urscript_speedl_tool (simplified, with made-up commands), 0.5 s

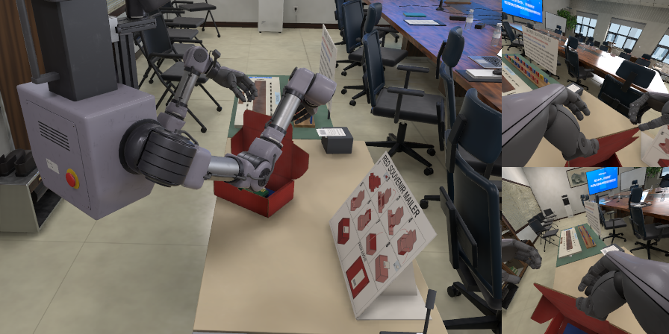R 121 572 1440, -66 69 28, 49 11 86, 10, tips 15 32 124, 21 57 126, 5 58 125, -12 57 121, -30 55 108. L -4 549 1537, 54 66 -51, -64 -7 -77, 43, tips 15 -18 124, 23 -76 125, 5 -77 125, -13 -77 122, -34 -77 109. Base. Camera 1664, 1 47 88, 100 -1 0

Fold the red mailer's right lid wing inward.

right: speedl(in_tool([-0.202, 0.013, -0.066, -0.14, 0.09, -0.03]), a=5)
right: rq_move(121)
right: set_thumb([0.000, -0.034, 0.002])
right: set_index([0.003, 0.033, 0.000])
right: set_middle([0.000, 0.036, 0.001])
right: set_ring([-0.003, 0.036, 0.001])
right: set_little([-0.009, 0.041, 0.001])
left: speedl(in_tool([0.058, 0.008, 0.127, -0.15, -0.10, 0.01]), a=5)
left: rq_move(135)
left: set_thumb([0.000, 0.000, 0.000])
left: set_index([0.000, 0.000, 0.000])
left: set_middle([0.000, 0.000, 0.000])
left: set_ring([0.000, 0.000, 0.000])
left: set_little([0.000, 0.000, 0.000])
set_base([0.000, 0.000, 0.000])
